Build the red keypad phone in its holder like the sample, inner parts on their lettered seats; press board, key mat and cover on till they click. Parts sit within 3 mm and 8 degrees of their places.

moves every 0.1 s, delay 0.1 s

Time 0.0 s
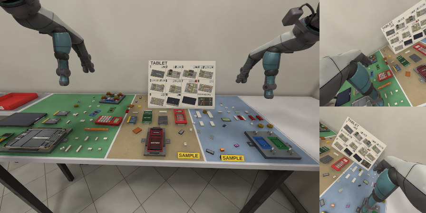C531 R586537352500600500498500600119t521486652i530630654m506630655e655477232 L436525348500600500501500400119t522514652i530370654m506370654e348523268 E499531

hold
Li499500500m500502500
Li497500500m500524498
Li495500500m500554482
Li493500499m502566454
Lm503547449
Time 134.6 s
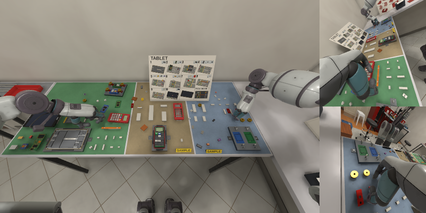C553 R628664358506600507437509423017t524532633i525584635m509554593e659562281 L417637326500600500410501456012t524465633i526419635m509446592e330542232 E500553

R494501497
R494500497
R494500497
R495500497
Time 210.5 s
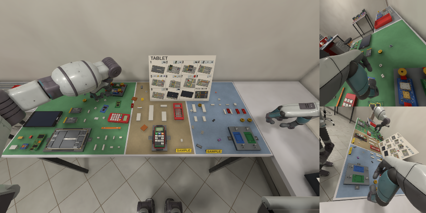C553 R647632323500600500409500542011t524535633i526580635m509554593e674545209 L408652385500600500589500546017t524468633i526415635m508446593e371576306 E500553

L497506503500492500500e506501505
L499507501500496500500
L500503501
L500502500
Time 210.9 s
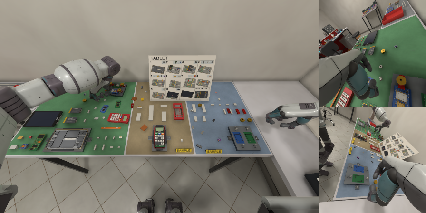C553 R647632323500600500409500542011t524535633i526580635m509554593e674545209 L406654386500600500583500556017t524468633i526415635m508446593e373577307 E500553

hold
hold
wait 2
L497505504t500498500i500503500
L495511508t500496500i500505500
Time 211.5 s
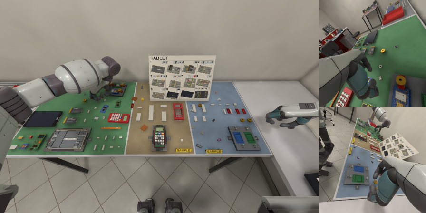C553 R647632323500600500409500542011t524535633i526580635m509554593e674545210 L406655386500600500583500556017t524468633i526415635m508446593e373577308 E500553

L495516509t500496500
L496518508t500497500i501505500
L497516505t500498500i501505500
L499512502t500498500i501505500
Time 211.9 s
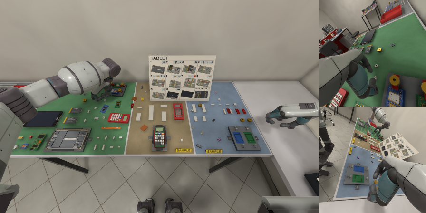C553 R647632323500600500409500542011t524535633i526580635m509554593e674545209 L404661389500600499583500556010t524464633i526421635m508446593e376580309 E500553

L500508500t500498500i500505500
L500505500t500497500i500505500
L500502500t500497500i500505500
Lt500496500i501505500
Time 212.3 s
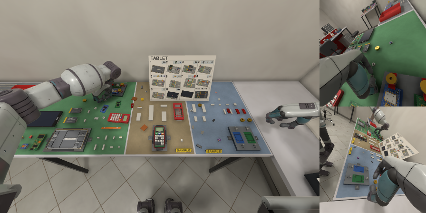C553 R647632323500600500409500542011t524535633i526580635m509554593e674545210 L404665390500600500583500556004t524461633i527428635m508446593e377581309 E500553

Lt500496500i501505500
Lt500496500i501505500
Lt500499499i500502499
Lt500497497i500503497m500500496
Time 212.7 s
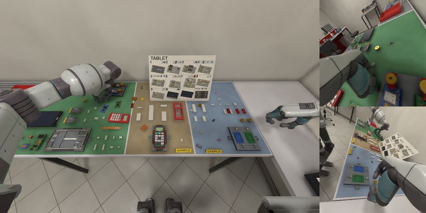C553 R647632323500600500409500542011t524535633i526580635m509554593e674546210 L404664390500600500583500556000t524459634i528431637m508446593e377581309 E500553

hold
Lt501494498i501505498m500500496
L500499500m500500496
L500491500
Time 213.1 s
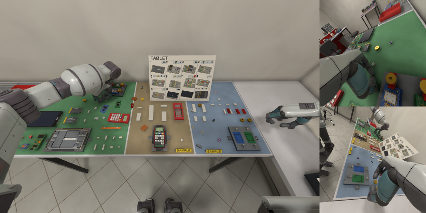C553 R647632323500600500409500542011t524535633i526580635m509554593e674545209 L404664390500600500583500556001t524459634i527431636m508446587e377581309 E500553

L502480499500502500500m500500496
L509469494500510500500e487483496
L518466486500519500500m500500496e482480493
L530475477500531500500e479483488
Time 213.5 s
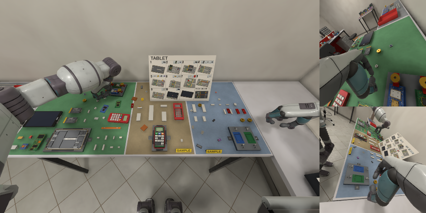C553 R647632323500600500409500542011t524535633i526580635m509554593e674545209 L408653387500600500590500544001t524459634i527431636m509446583e372575307 E500553

L539490470499541500500e480488486
L543499466499546500500e482491486
L544500467500546500500e483490486
L544501467500546499500e484491486
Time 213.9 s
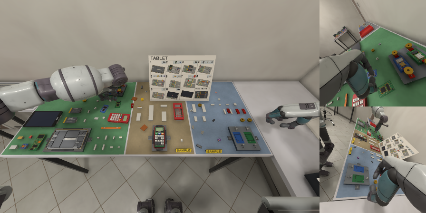C553 R647632323500600500409500543011t524535633i526580635m509554593e674545209 L425651374499600500599501483000t524459634i527431636m509446581e364570302 E500553

L544501467499546499500e485491487
L544501466499546499500e486492487
L544500467500546499500e486491486
L544500467500546499500e487492486
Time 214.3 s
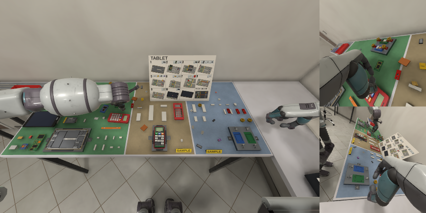C553 R647632323500600500409500542011t524535633i526580635m509554593e674545209 L443651360499600500566501425000t524459634i527431636m509446581e359567297 E500553

L544500468500546499500e488492487
L544501467499547499500e489492488
L544501468499547499500e490491490
L543501468499546499500e492491493
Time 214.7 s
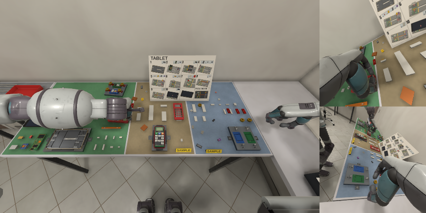C553 R647632324500600500409500542011t524535633i526580635m509554593e674546210 L462651346498600500505500400000t524459634i527431636m509446581e355564293 E500553

L544501468499546498500e496490498
L544501468499547498500e500488505
L544501468499547498500e506486513
L544501468499546499500e513482522
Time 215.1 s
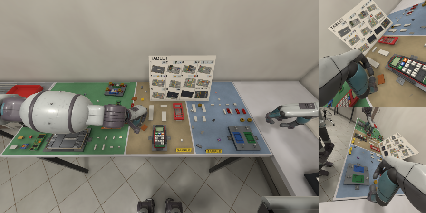C553 R647632323500600500409500542011t524535633i526580635m509554593e674545209 L480651332499600501442500419000t524459634i527431636m509446581e356559296 E500553

L544500469499546499500e523475532
L542500471498544499500e532469540
L538502474498539499500e540465545
L530505481499530499500
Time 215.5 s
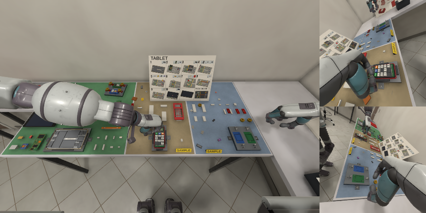C553 R647632323500600500409500542011t524535633i526580635m509554593e674545210 L495651320499600501407500462000t524459634i527431636m509446581e364551307 E500553

L521509488499521499500
L510510494498511500500
L504509498499504500500
L500507500
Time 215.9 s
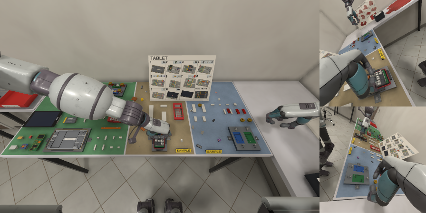C553 R647632323500600500409500542011t524535633i526580635m509554593e674545209 L503654315499600501401500488000t524459634i527431636m509446581e377543319 E500553

L500505500
hold
hold
hold
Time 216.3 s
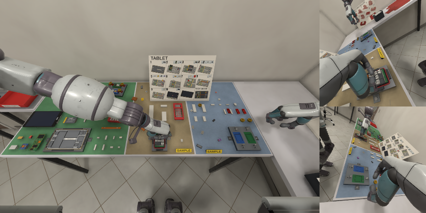C553 R647632323500600500409500542011t524535633i526580635m509554593e674545209 L503655315500600500401500488000t524459634i527431636m509446581e378544319 E500553

hold
hold
L499502500
L499504500500499500500
L499505500
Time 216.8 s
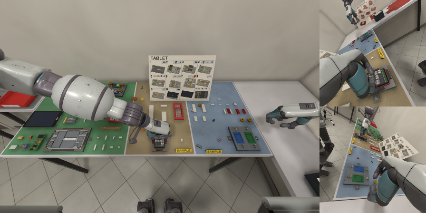C553 R647632323500600500409500542011t524535633i526580635m509554593e674545209 L503656315500600500401500488000t524459634i527431636m509446581e378545319 E500553

hold
hold
hold
L500501499
hold
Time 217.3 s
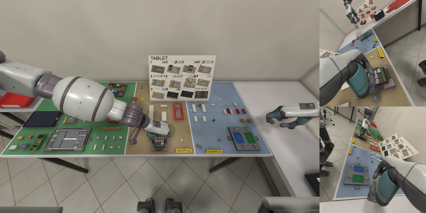C553 R647632323500600500409500542011t524535633i526580635m509554593e674545209 L503657315500600500401500487000t524459634i527431636m509446581e377546319 E500553

hold
hold
Lt501497499i501503499
Lt501500500i500501500
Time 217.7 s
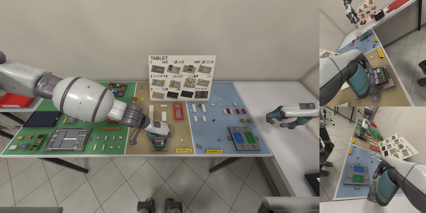C553 R647632323500600500409500542011t524535633i526580635m509554593e674545209 L503657315500600500401500487000t524459634i528431636m509446581e377546319 E500553

L501500500t500501500i500499500
L500498500
L497492502t500502500i500498500
L490485505500498500500t500504499i499493499m500500505
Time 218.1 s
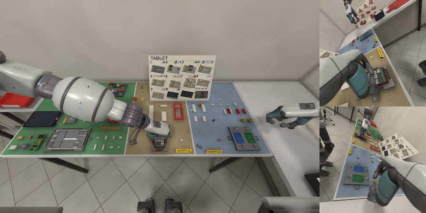C553 R647632323500600500409500542011t524535633i526580635m509554593e674545209 L502656315500600500401500487002t524460634i528430637m509446581e377545319 E500553

L474486513500493500500t500506499i499490499m500500508
L458491521499488500500t500509501i498489499m500500508
L446496527499485500500t500508500i499491500m500500506e453498454
L442498530500484500500t500504500m500500504e450509445
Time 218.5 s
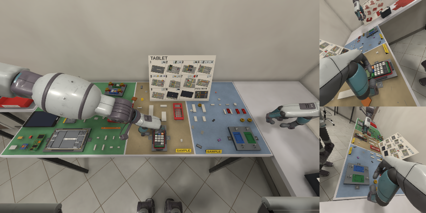C553 R647632323500600500409500542011t524535633i526580635m509554593e674546209 L487651323500600500404500472017t524469634i526418635m509446590e362541306 E500553

L440500530500484500500t500500499e455508446
L441501530500484500500t500498500e463506449
L442500531500484501500e469505452
L442499530501484501500e475501456
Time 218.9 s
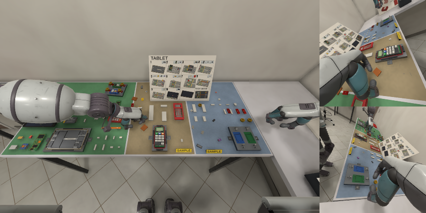C553 R647632323500600500409500542011t524535633i526580635m509554593e675546209 L466652334501600499412500453018t524469633i526415636m509446593e349543289 E500553

L441501530500484501500e480498463
L441500531500484500500e483496467
L441500531500483500500e487496472
L442500530501483501500
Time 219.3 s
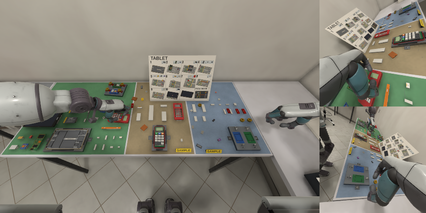C553 R647632323500600500409500543011t524535633i526580635m509554593e674545209 L438652348501600499427500432017t524469633i526415636m509446593e339542270 E500553

L442499530501484501500
L442500530500484501500
L441500531500484501500e495498486
L442500531501484501500e497497491
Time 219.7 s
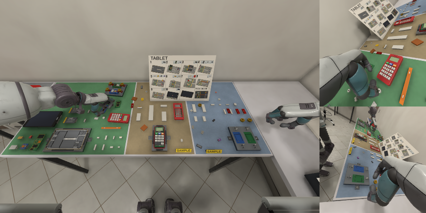C553 R647632323500600500409500543011t524535633i526580635m509554593e674546209 L416651360500600499443500418017t524469633i526415636m509446593e336542263 E500553

L445500528501485500500
L452501525500486500500
L463501519500490501500
L475503514501493501500
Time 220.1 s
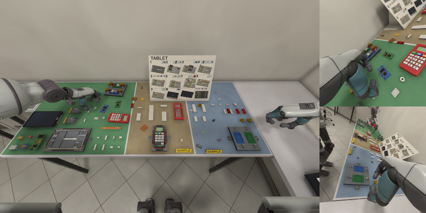C553 R647632323500600500409500542011t524535633i526580635m509554593e674545209 L395652371501600499461500408017t524469633i526415636m509446593e335542260 E500553

L486505508501496501500
L493506504500498501500
L498505501
L500504500
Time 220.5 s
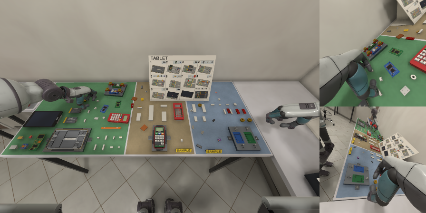C553 R647632323500600500409500542011t524535633i526580635m509554593e674545209 L389654374500600500466500406017t524469633i526415636m509446593e336542261 E500553

hold
hold
hold
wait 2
L504505498t500497500i500504500
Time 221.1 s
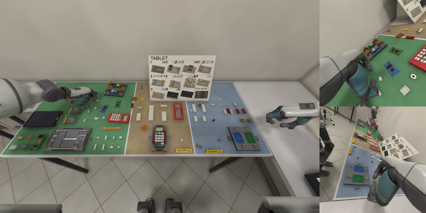C553 R647632323500600500409500542011t524535633i526580635m509554593e674545209 L389654374500600500466500406017t524469633i526415636m509446593e336543261 E500553

L507511497500501500500t500495500i500506500
L509517496500502500500
L507518497500502500500i501506500
L505516498i501506500e503502508
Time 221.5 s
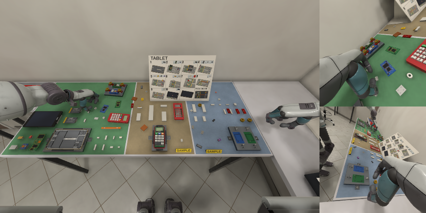C553 R647632323500600500409500542011t524535633i526580635m509554593e674545209 L392659372500600500464500407010t524464634i526421636m509446593e336544263 E500553

L502512499t500499500i501506500
L501508500t500497500i501506500
L500506500t500497500i501506500
Lt500496500i501506500
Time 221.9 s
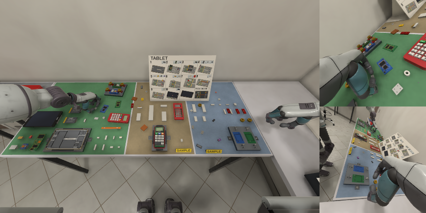C553 R647632323500600500409500542011t524535633i526580635m509554593e674545209 L393664372500600500463500407003t524461634i528430636m509446593e337545266 E500553

L500500500t500495500i500505500
Lt500499500i500501500
Lt500498498i500502498m500500499
Lt501497498i501504497m500500496
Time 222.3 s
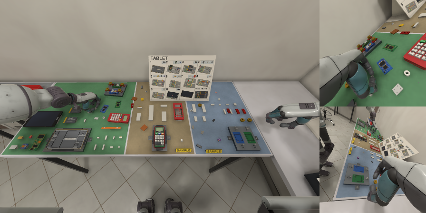C553 R647632323500600500409500542011t524535633i526580635m509554593e674545210 L393664372500600500463500407001t524460634i528432636m509446592e337545266 E500553

Lt501496498
Lt501495498i501505498m500500496
Lm500500496
L500498500m500500496
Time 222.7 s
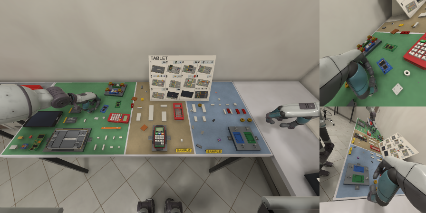C553 R647632323500600500409500542011t524535633i526580635m509554593e674545209 L393665372500600500463500407001t524460634i528432636m509446587e337545266 E500553

L500491500m500500496
L501482499500501500500
L508471495500503500500m500500497
L518466489500505500500
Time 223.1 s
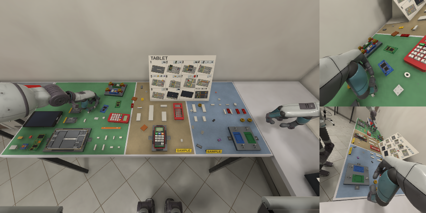C553 R647632323500600500409500542011t524535633i526580635m509554593e674545209 L393659372500600500463500407001t524460634i528432636m509446583e337544264 E500553

L534475480500509500500m500499498
L546489472500513500500e499497497
L553497469500516500500e501497504
L554499469500516500500e503498509
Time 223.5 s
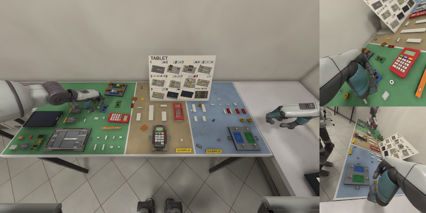C553 R647632323500600500409500543011t524535633i526580635m509554593e674545210 L411650361499600501447500415001t524460634i528432636m509445581e335542260 E500553

L555501468499516499500
L555501467499516499500
L555500467499516500500
L555501467499516500500
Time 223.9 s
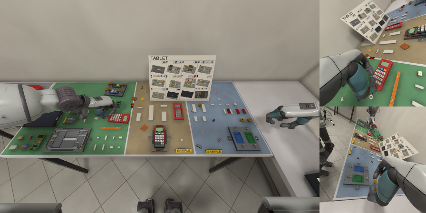C553 R647632323500600500409500542011t524535633i526580635m509554593e674545209 L434650347499600500429500430001t524460634i528432636m509445581e337542265 E500553

L555501468499516499500e511501527
L555500468500516499500e514501530
L555500468500516499500
L555500467499516499500
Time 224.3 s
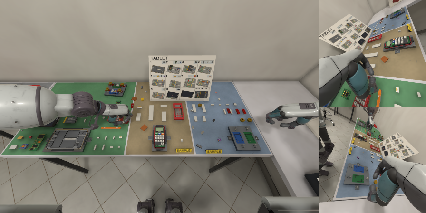C553 R647632323500600500409500542011t524535633i526580635m509554593e674546209 L454650336499600501416500445001t524460634i528432636m509445581e341543274 E500553

L554501467499516500500
L554500469500516500500e525508541
L554500468500515499500e530508543
L554500468499515499500e533509543
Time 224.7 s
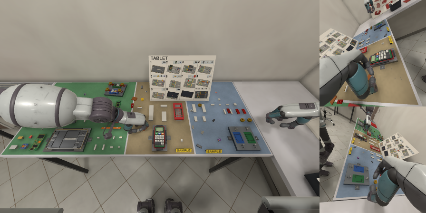C553 R647632323500600500409500542011t524535633i526580635m509554593e674545209 L479650320500600500405500469001t524460634i528432636m509445581e353547294 E500553

L549501471499514499500e534511539
L542503475500512500500e532511534
L530506482500509500500e525512525
L519508489500506499500e516510515
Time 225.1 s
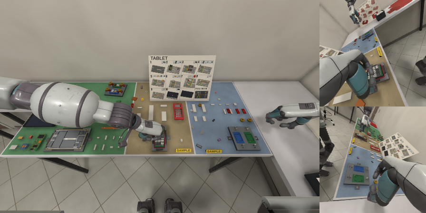C553 R647632323500600500409500542011t524535633i526580635m509554593e674545210 L497652310499600500401499486001t524460634i528432636m509445581e366552309 E500553

L508510494
L502508498
L500506500
L500504500
